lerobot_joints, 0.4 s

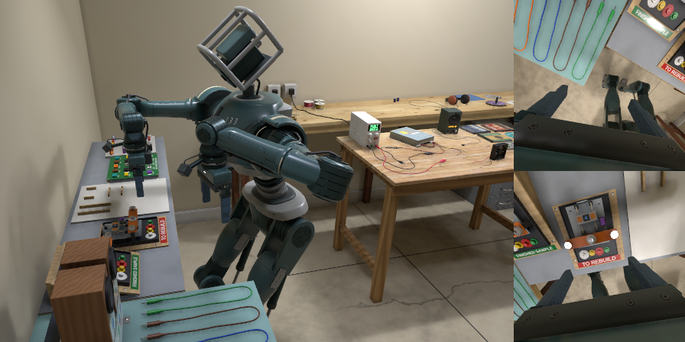R joints 92 27 -83 109 -86 97 -82, 393 -57 172, 0 0 -100, -26 -97 0, 100. L joints 128 79 -104 136 -68 101 -121, 283 289 232, 0 0 -100, 0 -100 0, 110. Torso joints 376. Base. Camera 647 1144 755, -45 -79 -41, -87 49 0
{"right_j1.pos": 92.2, "right_j2.pos": 26.5, "right_j3.pos": -83.4, "right_j4.pos": 108.9, "right_j5.pos": -85.7, "right_j6.pos": 96.6, "right_j7.pos": -82.2, "right_grip.pos": 91, "left_j1.pos": 127.7, "left_j2.pos": 78.8, "left_j3.pos": -103.6, "left_j4.pos": 136.1, "left_j5.pos": -67.7, "left_j6.pos": 101.0, "left_j7.pos": -121.4, "left_grip.pos": 100, "t1.pos": 376.1, "forward.pos": 0.0, "left.pos": 0.0, "turn_left.pos": 0.0}

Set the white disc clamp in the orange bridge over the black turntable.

{"done": true}
